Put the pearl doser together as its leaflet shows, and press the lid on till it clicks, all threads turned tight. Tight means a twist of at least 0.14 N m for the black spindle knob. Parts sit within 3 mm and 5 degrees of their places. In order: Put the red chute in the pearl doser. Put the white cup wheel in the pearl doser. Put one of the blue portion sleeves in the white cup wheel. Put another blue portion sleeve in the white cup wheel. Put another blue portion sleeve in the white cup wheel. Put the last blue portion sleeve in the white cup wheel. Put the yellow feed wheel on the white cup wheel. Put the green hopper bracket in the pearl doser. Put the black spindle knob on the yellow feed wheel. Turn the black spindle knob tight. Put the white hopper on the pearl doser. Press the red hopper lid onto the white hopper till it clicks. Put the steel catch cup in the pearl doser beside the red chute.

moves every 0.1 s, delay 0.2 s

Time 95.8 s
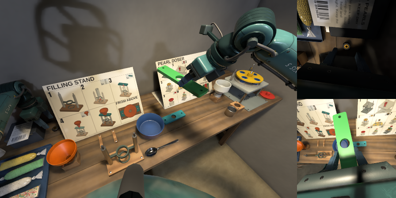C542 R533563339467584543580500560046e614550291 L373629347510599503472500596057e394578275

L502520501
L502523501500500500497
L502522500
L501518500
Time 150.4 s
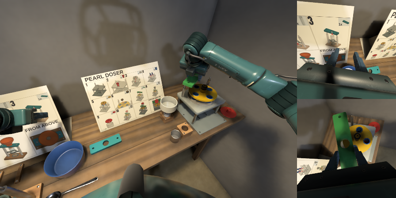C542 R557583378534584542577500437046e594554306 L395592327490570570599500514044e366541222

R511515518500519500500e477499510
R511514518501519500500e477494510
R510512516501516500500e478494509
R507508513501513500500e478497508
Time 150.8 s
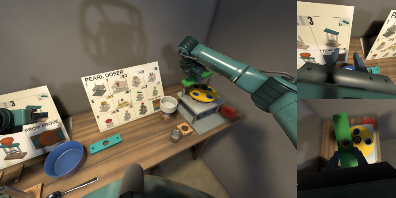C542 R562589386545584530556500417046e586553310 L395592327490570570599500514044e366541222

R504505507500508500500e486499504
R501502502e495499501
hold
R500500500
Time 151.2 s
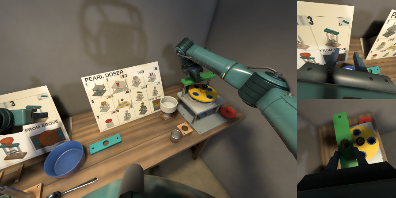C542 R565592390549584523542500409046e577551313 L395592327490570570599500514044e366540222

hold
hold
R500503499500499499500
R501506498500498498500
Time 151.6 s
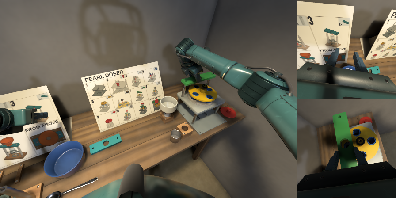C542 R565593390549584523542500409046e577551313 L395592327490570570599500514044e366540222

R501507499
R501507500
R500507500
R500507500
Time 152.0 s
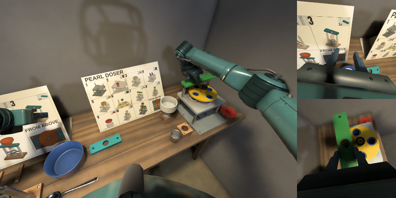C542 R565595390550583524544499410046e578552313 L395592327490570570599500514044e366541222

R500507500
R500507499
R500506499
R500504500
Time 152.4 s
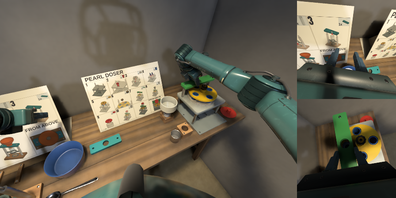C542 R565598390550583524544499410046e578554313 L395592327490570570599500514044e366541222

hold
hold
hold
R500500500500500500513
hold
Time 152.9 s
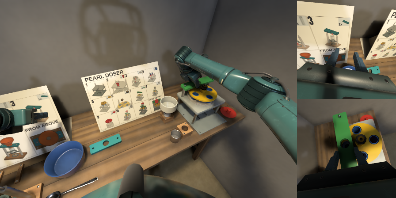C542 R565600390550583524544499410046e578555313 L395592327490570570599500514044e366541222

hold
hold
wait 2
R498492499
R495483498500499500503
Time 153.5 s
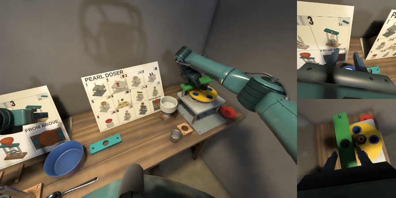C542 R565600390550583524544499410059e578555313 L395592327490570570599500514044e366541222

R491474495500497500500
R488472492500494500503
R487482490501489499500
R487495489502484499505
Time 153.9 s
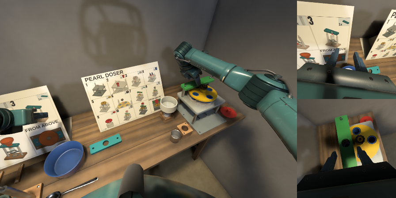C542 R563594389550583525546499411062e579552313 L395592327490570570599500514044e366541222

R488505489502481499500
R488505489503481499505
R487506488503481499500
R487506488502481499504
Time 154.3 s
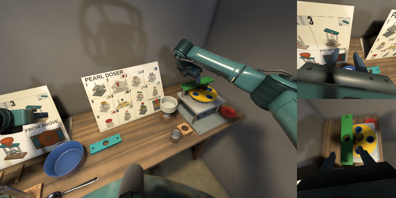C542 R558590385544582537563501423071e586552310 L395592327490570570599500514044e366540222

R487506488502481499500
R487506488502481499505
R487506488502481500500
R487505488503481500504
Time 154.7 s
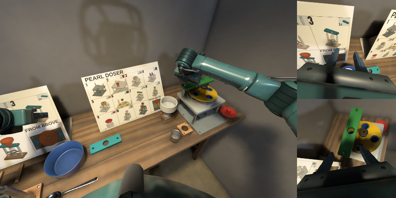C542 R552592380533579551582502443080e594554306 L395592327490570570599500514044e366540222

R487505487503481499500
R486505487502480499505
R486505488502480499500
R486506487502481499504
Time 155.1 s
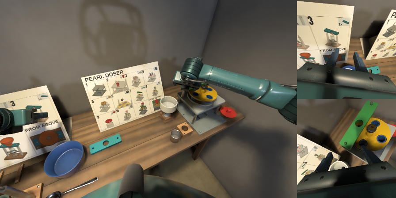C542 R547594374518577561595503468088e601556301 L395592327490570570599500514044e366541222

R486506486503481499500
R486506486503481500505
R486506486502481500500
R486505486502481499504
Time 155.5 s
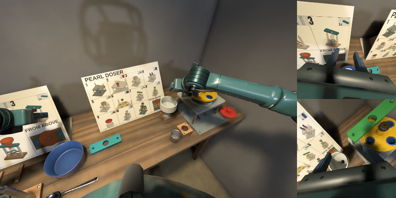C542 R541597369501575566600502497097e607557296 L395592327490570570599500514044e366540222

R486505486503481499500e511497490
R486505486503481499503
R488504487502483500500
R490504489502486500500
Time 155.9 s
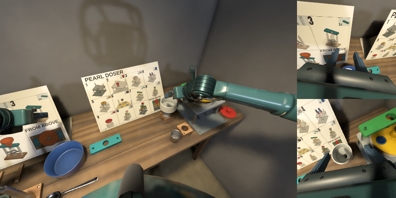C542 R535599363482572567597501524106e612557292 L395592327490570570599500514044e366540222

R494503494501492500500
hold
hold
R501500500500500500500
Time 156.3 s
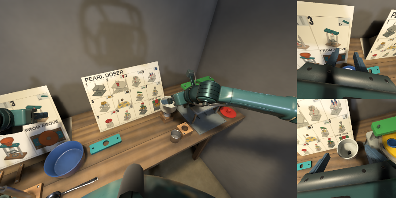C542 R531601359470571564590500543109e615557289 L395592327490570570599500514044e366541222

R500501500
R499506503
R497513507
R495520511
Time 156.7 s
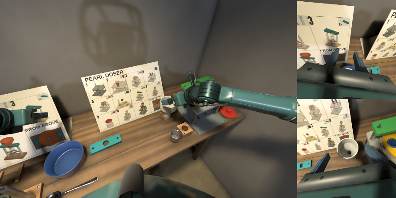C542 R531602359470571564590500543109e614557289 L395592327490570570599500514044e366541222

R495524512500500499496
R495523511
R496520509500500500495
R496518508500500500500e493505505
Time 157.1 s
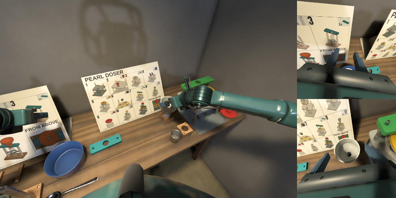C542 R529609363470571564590499543106e611560291 L395592327490570570599500514044e366541222

R497516507
R497513506
R498512504
R499507503
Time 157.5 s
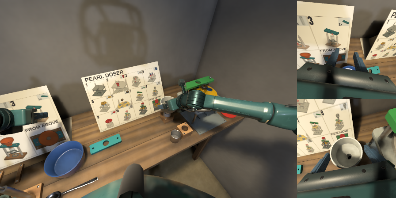C542 R527617366470571564590499544104e608563293 L395592327490570570599500514044e366540222

hold
hold
R500500500500500500473
hold
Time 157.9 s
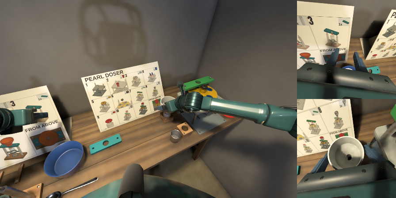C542 R527619367470571564590499544104e607565294 L395592327490570570599500514044e366541222

hold
hold
hold
hold
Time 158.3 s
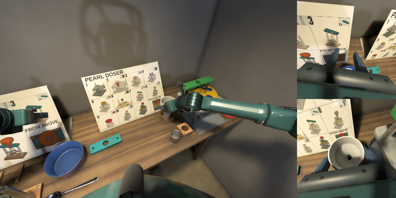C542 R527619367470571564590499544089e607565294 L395592327490570570599500514044e366541222

R500493500
R500484500
R501473501
R503467502
R509459506
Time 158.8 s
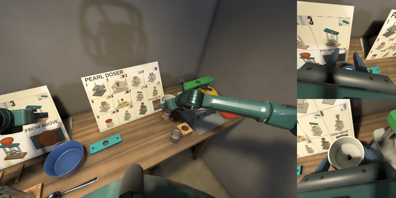C542 R527615367470571564590499544089e607564294 L395592327490570570599500514044e366541222

R515455510e510476498
R519452512e510475497
R520451513e510475496
R520451513500501501500
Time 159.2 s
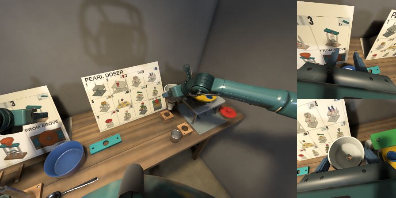C542 R532595371470571563590499544089e611554293 L395592327490570570599500514044e366541222

R520451513
R520451513
R520452513
R524456516501500500500
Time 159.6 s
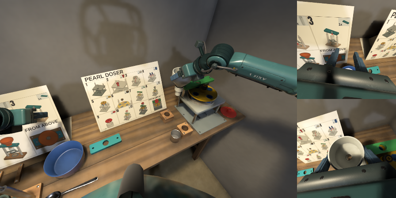C542 R540577376470571563590500543089e614547292 L395591327490570571599500514044e366540222

R530464519
R537484523
R541503526
R541517527
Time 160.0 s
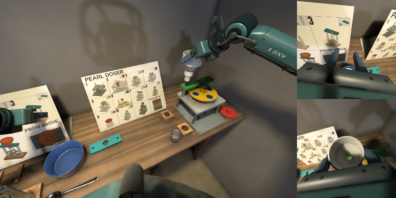C542 R551560383470571564590500543089e614541292 L395591327490570571599500514044e366540222

R537521524
R528517518
R518510512
R508505505
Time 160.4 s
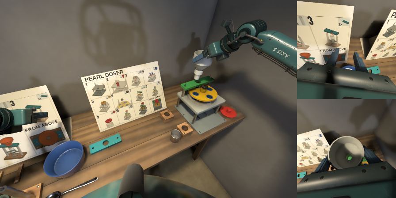C542 R567567393469571563590500544089e615543291 L395591327490570570599500514044e366540222

R503503501
hold
R500500500
hold
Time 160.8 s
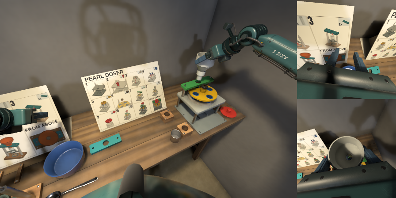C542 R570569395470571564590500543089e615544291 L395592327490570570599500514044e366540222

hold
R500503500
R499507500
R499510499e501498500
R500511499e501498500
R500510500500500499500e501502498
